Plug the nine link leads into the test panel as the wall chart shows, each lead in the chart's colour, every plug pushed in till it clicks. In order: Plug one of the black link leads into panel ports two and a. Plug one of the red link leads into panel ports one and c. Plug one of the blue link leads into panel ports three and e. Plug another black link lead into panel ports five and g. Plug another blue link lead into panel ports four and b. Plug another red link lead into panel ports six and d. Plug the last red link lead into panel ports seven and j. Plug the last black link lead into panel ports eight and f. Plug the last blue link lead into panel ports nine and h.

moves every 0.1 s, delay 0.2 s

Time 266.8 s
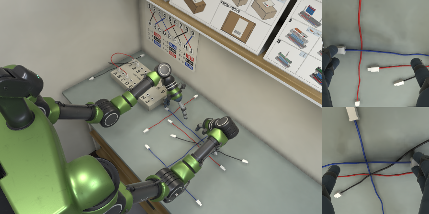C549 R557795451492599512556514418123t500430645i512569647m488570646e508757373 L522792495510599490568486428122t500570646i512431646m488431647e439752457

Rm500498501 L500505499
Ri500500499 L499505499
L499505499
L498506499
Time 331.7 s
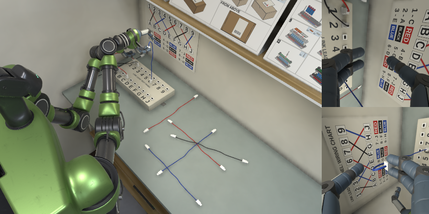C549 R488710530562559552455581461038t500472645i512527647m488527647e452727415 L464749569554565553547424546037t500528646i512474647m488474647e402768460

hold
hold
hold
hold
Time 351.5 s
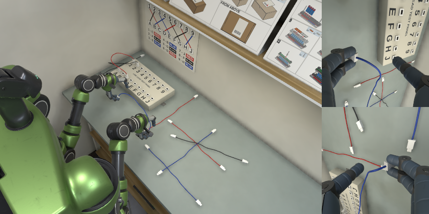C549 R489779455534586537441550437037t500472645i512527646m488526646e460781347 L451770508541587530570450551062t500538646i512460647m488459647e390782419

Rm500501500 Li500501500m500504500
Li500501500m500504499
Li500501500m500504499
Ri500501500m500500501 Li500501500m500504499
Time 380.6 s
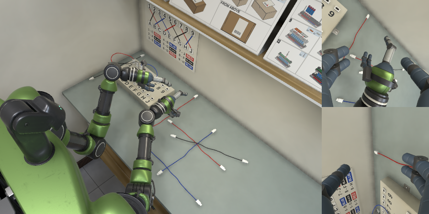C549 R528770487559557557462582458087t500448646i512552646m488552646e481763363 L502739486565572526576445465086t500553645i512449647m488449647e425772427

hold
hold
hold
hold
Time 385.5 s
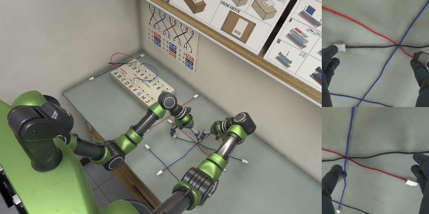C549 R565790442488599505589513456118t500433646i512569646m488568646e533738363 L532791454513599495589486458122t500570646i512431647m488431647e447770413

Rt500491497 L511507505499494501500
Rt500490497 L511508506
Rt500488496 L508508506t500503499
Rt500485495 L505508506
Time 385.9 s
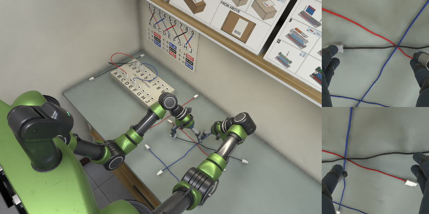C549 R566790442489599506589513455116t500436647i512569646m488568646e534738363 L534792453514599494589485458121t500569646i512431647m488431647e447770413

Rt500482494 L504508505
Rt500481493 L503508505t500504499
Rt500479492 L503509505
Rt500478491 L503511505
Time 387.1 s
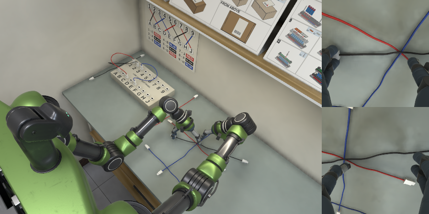C549 R567789442490599506588512454120t500432646i512569646m488568646e534738363 L534798454514599496590486458118t500565647i512431646m488431646e446771412

Rt500474488 L501523502t500512496
Rt500473488 Lt500512496
L501520502
L502514503t500511495m500500502
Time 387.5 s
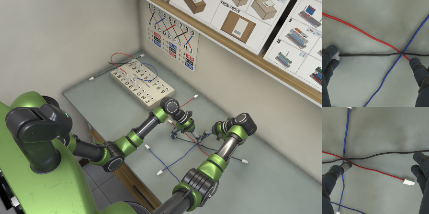C549 R567789441490599506588512454120t500432645i512569646m488568646e534738363 L534799454511599498590489457121t500569646i512431646m488431646e447770412

R489501500500494502500t500474487 L503507503i500500501
L503501503m500499502
R488501499t500474486 L504496503
L505492503t500512494
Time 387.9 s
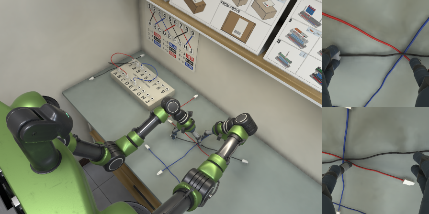C549 R567789441489599506588513454122t500430646i512569646m488568646e534738363 L534799454510600497590490458120t500568646i512432647m488432647e448770412

L506490503t500513494
L506490503m500497499
Rt500478488 Lt500517493i500498499m500497499
Lt500518492
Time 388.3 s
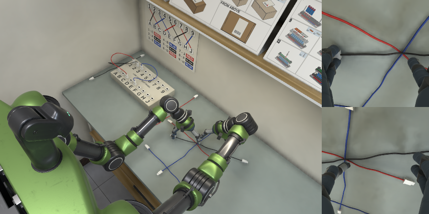C549 R567789442488599507588514454125t500427645i512569646m488568646e534738363 L534797454512599495590487459116t500565647i512432647m488432648e447771413

Rt500480489 Lt500519492m500498499
Rt500481490 L507494502499496501500
Rt500481490 Lt500519492m500499499
Rt500482491 L507496502t500519491m500499499
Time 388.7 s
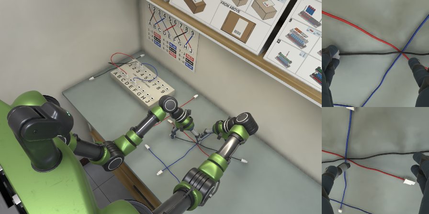C549 R567788442487599507588514454125t500426644i512569646m488568646e534738363 L533797454513599495590486459120t500567647i512430647m488430647e446771412

L507499502t500519491m500499499
Rt500483491 L507502502498496501500i500501500
Rt500483491 L506504502m500500499
Rt500482491 L506506501
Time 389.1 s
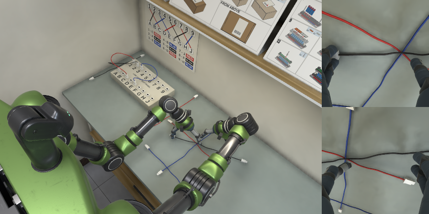C549 R567788442487599507588515454124t500428645i512569646m488568646e534738362 L533798454513599495590486459124t500570645i512430646m488430646e446771412

Rt500481491 L505509501i500502501
L505512501498495501500i500503501
Rt500480491 L504515501t500513493m500501501
L504518501t500512494i500504502m500502502
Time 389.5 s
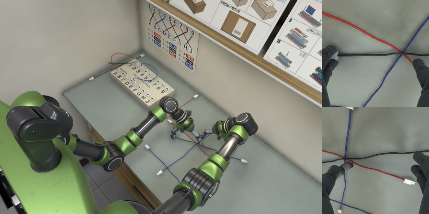C549 R567788441488599507588514454121t500431645i512569646m488568646e534738363 L534798454512599496590487458126t500573644i512429645m488429645e447771412

L503520501t500511495
L503521501t500510496i500505503m500503503
Rt500476490 L502520502t500508496i500506503m500504503
L502516502t500507497i500507503
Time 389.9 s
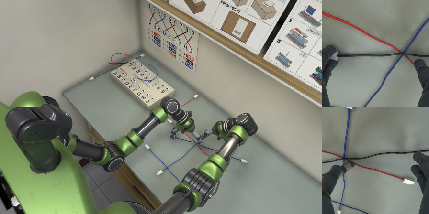C549 R567789441489599507588513454118t500433646i512569646m488568646e534738363 L534799454510599497590490458126t500575643i512428645m488428645e447770412

Rt500474489 L503509503t500506497m500505503
Rt500474488 L504503503t500506497i500507503m500505503
L505497503t500506497i500507503
Rt500475487 L506493503t500507496i500507502
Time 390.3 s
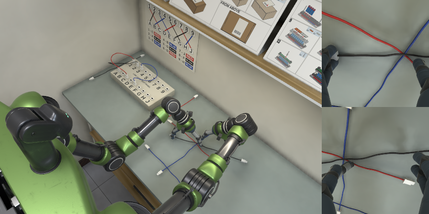C549 R567789441489599507588513454120t500432647i512569646m488568646e534738363 L534799454508600497590491458126t500573645i512429646m488430646e448770412

L507490503t500508496m500504502
L508489503
hold
Lt500513495m500501500
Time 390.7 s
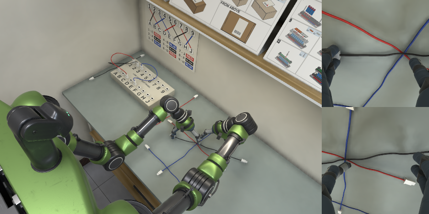C549 R567789442488599507588513454124t500428645i512569646m488568646e534738363 L533798455511599495590488459117t500567646i512433647m488432648e447770413

Rt500480489 Lt500515494i500501500
Rt500481490 Lt500516494i500499500m500498499
Lt500517493m500497498
Rt500482491 L507493503t500517493i500498499m500497498
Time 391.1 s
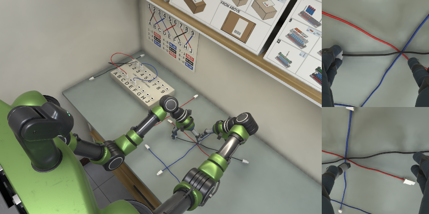C549 R567788442488599507588514454125t500427644i512569646m488568646e534738363 L534797454512599494590486459114t500566647i512436648m488435648e447771413

L507488503t500517493i500498499m500497498
L504482504t500517492i500497499m500497498
Rt500483491 L492476509t500518492m500497499
Rt500484492 L478473515
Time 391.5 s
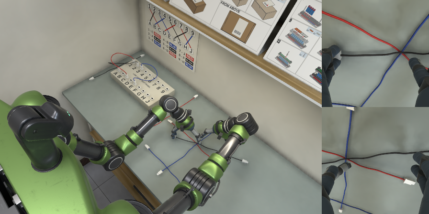C549 R567788442487599507588515454125t500427644i512569646m488568646e534738362 L534797454512599494590486459118t500567647i512433647m488432647e447771413

Rt500488494 L465477520t500519492i500499500m500498500
Rt500497499 L458483522t500517492
Rt500507504 L454490523
Rt500515509 L455493523t500505496
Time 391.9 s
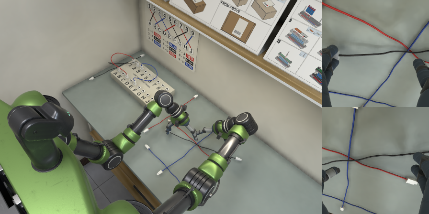C549 R565788442485599507588517455126t500407634i512569646m488568646e534738363 L526791458511599494590487459126t500577643i512431647m488430646e445771414

Rt500515508 Lt500492503
Rt500514506 L486499505t500486506i500500499m500501500
Rt500510504 Lt500487506
Lt500492504m500501501
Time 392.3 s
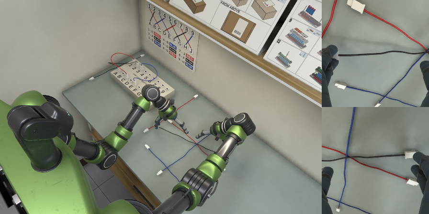C549 R564790441487599506590514458126t500422643i512569646m488568646e533739363 L513789464512599494592486462126t500581640i512430647m488430646e439773415

hold
hold
hold
Li500501501m500501500
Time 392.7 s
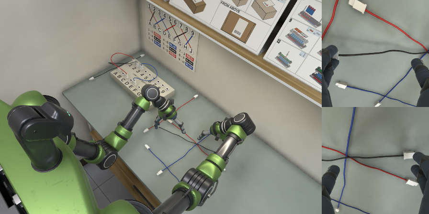C549 R564790441487599506590514459122t500429645i512569646m488568646e533739363 L513789464512599493592487463123t500571645i512431646m488430647e439773415

hold
Lm500501500
L499500499m500501500
hold
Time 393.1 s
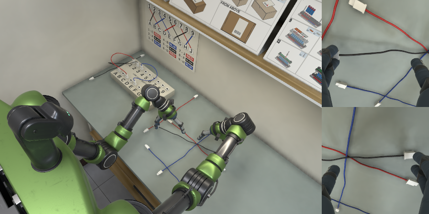C549 R564790441487599506590514459122t500429645i512569646m488568646e533739363 L513789464512599493592486463122t500570645i512431647m488431647e439773415

hold
Li500499500
R498501499500499500500
R494507498500495500500
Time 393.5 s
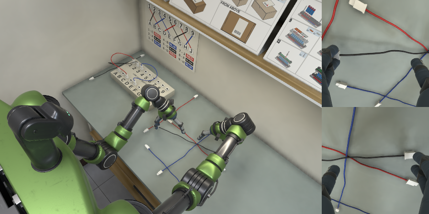C549 R564790441487599506590514459122t500429645i512569646m488568646e533739363 L513789464512599493592486463122t500570645i512432647m488432647e438773415

R492511498500493500500
R492511498500494500500
R496508498
R498505498 L500499499m500500499
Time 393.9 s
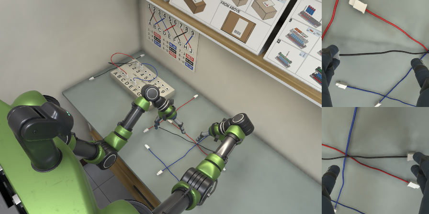C549 R563792441487599505592514463122t500429645i512569646m488568646e533739363 L513789464512599493592486463122t500570645i512431647m488431647e438773415

R499505498 Li500499499
R499505499 Lm500499500
R499506499
R499506498
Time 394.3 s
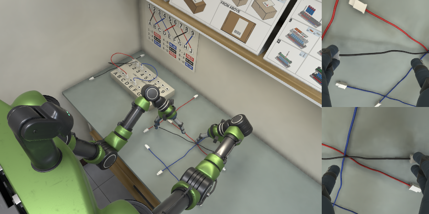C549 R562795441487599505593514465122t500429645i512569646m488568646e532739363 L513789464512599493592486463122t500570645i512431647m488431646e439773415

R499507498
R499508497 Lm500501500
R499509497
R498511497
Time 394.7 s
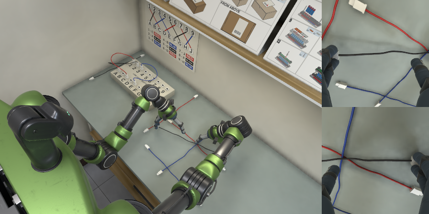C549 R562797441487599505593514465122t500429645i512569646m488569646e532739364 L513789464512599493592486463123t500570645i512430646m488430646e439773415

R498514497
R498516496m500500501
R498518496
R498520495i500498501 Li500500501
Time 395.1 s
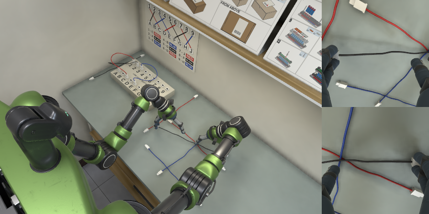C549 R562798441489599505593512465123t500429645i512570646m488570646e532739364 L513789464512599494592486463123t500570645i512431646m488431646e439773415

R498519495 Lm500500501
R499518495i500497502
R499515495m500498502
R500508495i500496502m500497502 Lm500501500
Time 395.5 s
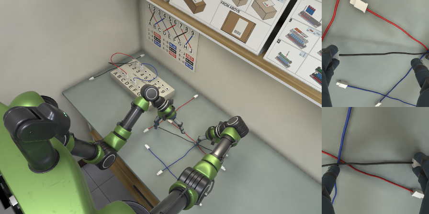C549 R562799441493600504593508464124t500429645i512571646m488571646e531739364 L512789464512599494592486463123t500570645i512431647m488431647e439773415

R500502496
R500496497i500496502m500497502
R500491497 Li500500499
R499488498i500497501
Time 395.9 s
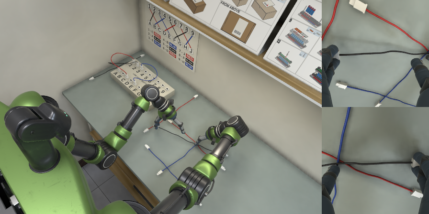C549 R562799441492600503593509464123t500429645i512570647m488569647e531739364 L513790464512599493592486463122t500570645i512431647m488431647e439773415

R499488499
R499490499
Rm500501499
hold
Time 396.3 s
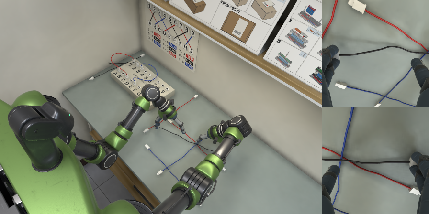C549 R562796441488599504593513464120t500429645i512567648m488567648e532739364 L513789464512599493592487463122t500570645i512431647m488431647e439773415

Ri500500499 Li500499500m500499500
Ri500501499m500502498
Rm500503498
Ri500501500m500503499
